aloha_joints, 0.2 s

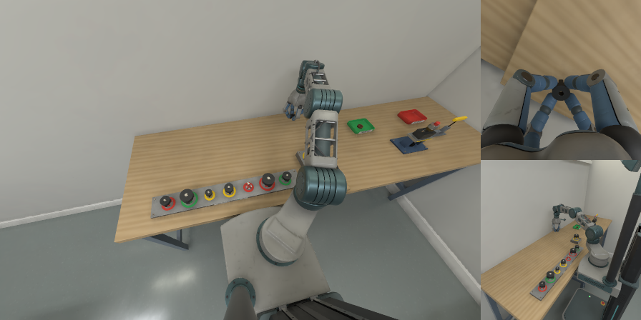R joints 52 -32 57 46 1 77 -100, 661 -308 57, 0 0 -100, 17 98 0, 24, tips 0 -21 156, 21 0 156, 0 22 156, -22 0 156. Torso joints 575. Base. Head -12 56. Camera 10 147 685, 54 -12 -83, -21 -98 0
[0.902, -0.563, 1.003, 0.795, 0.010, 1.340, -1.746, 0.15, 0.000, -0.021, 0.156, 0.021, 0.000, 0.156, 0.000, 0.022, 0.156, -0.022, 0.000, 0.156, 0.575, 0.000, 0.000, 0.000, -0.215, 0.979]

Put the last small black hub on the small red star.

[1.041, -0.781, 0.799, 1.066, 0.008, 1.275, -1.603, 0.06, 0.000, -0.014, 0.153, 0.008, 0.000, 0.150, 0.000, 0.010, 0.151, -0.010, 0.000, 0.151, 0.575, 0.000, 0.000, 0.000, -0.212, 0.976]
